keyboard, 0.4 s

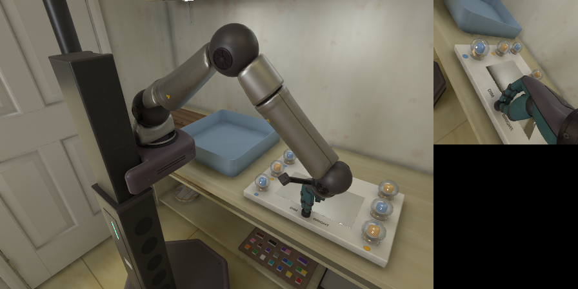R 252 542 530, 0 100 0, 21 0 98, 1, tips 15 40 123, 23 57 125, 6 55 124, -10 40 64, -21 39 58. Base. Camera 606, -3 49 87, 100 5 0

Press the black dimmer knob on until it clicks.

> f10 s1 z3 thumb -1 -8 2 index 1 2 1 middle 0 3 2 ring 0 -1 3 little 0 0 1
